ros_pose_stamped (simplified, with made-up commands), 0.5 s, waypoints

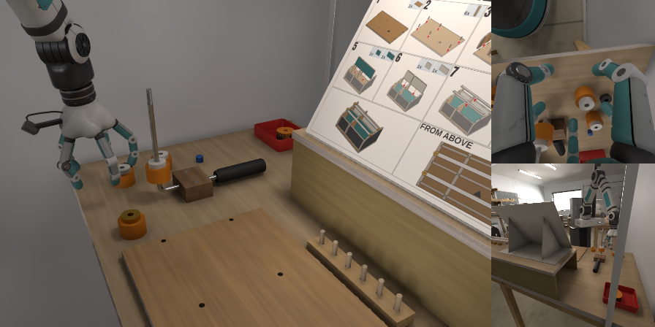R 551 8 64, 11 -4 -99, 96 -24 12, 104, tips 0 -60 147, 57 -19 146, 35 48 146, -35 48 146, -57 -19 146. Base. Camera -80 -498 455, 85 27 -45, 30 -96 0
pose: {position: {x: 0.5508, y: 0.0081, z: 0.0639}, orientation: {x: 0.787, y: 0.614, z: 0.034, w: 0.050}}
gripper: {position: 0.1038}
thumb: {thumb_x: 0.0000, thumb_y: -0.0600, thumb_z: 0.1467}
index: {index_x: 0.0569, index_y: -0.0187, index_z: 0.1463}
middle: {middle_x: 0.0353, middle_y: 0.0485, middle_z: 0.1462}
ring: {ring_x: -0.0349, ring_y: 0.0484, ring_z: 0.1464}
little: {little_x: -0.0569, little_y: -0.0187, little_z: 0.1464}
base: {forward: 0.0000, left: 0.0000, turn_left: 0.000}

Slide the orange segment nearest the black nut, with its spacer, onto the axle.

pose: {position: {x: 0.5527, y: 0.0089, z: 0.0315}, orientation: {x: 0.785, y: 0.617, z: 0.038, w: 0.049}}
thumb: {thumb_x: 0.0000, thumb_y: -0.0602, thumb_z: 0.1467}
index: {index_x: 0.0573, index_y: -0.0187, index_z: 0.1463}
middle: {middle_x: 0.0346, middle_y: 0.0490, middle_z: 0.1461}
ring: {ring_x: -0.0348, ring_y: 0.0484, ring_z: 0.1463}
little: {little_x: -0.0573, little_y: -0.0188, little_z: 0.1464}
